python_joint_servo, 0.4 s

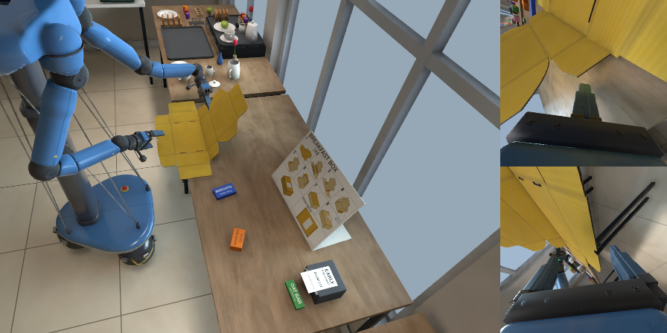R joints -36 -39 119 6 -20 -70, 319 -31 818, 68 54 -49, -63 9 -77, 94. L joints 17 34 44 54 -85 -12, 639 196 810, 19 -78 -59, -13 58 -81, 0. Torso joints 658. Base. Camera 330 -1303 1971, 25 63 -73, 96 -28 9
right.servo_j([-0.630, -0.683, 2.084, 0.109, -0.341, -1.215])
right.gripper.move(0.094)
left.servo_j([0.292, 0.600, 0.764, 0.941, -1.491, -0.206])
left.gripper.move(0.000)
torso.move(0.658)
base.move(0.000, 0.000, 0.000)

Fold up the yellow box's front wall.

right.servo_j([-0.603, -0.677, 2.028, 0.176, -0.252, -1.416])
left.servo_j([0.292, 0.601, 0.763, 0.941, -1.491, -0.207])
